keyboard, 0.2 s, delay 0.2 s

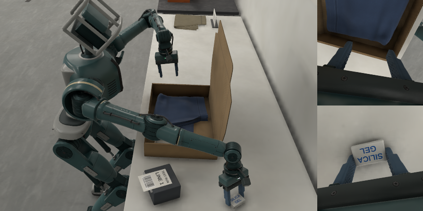R 305 996 701, 14 95 -26, -85 -2 -53, 59. L 61 816 1319, 15 99 -1, -99 15 6, 70. Base. Camera 1811, 1 61 79, 100 -1 0

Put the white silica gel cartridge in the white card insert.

R> a2 r6 w1 x10
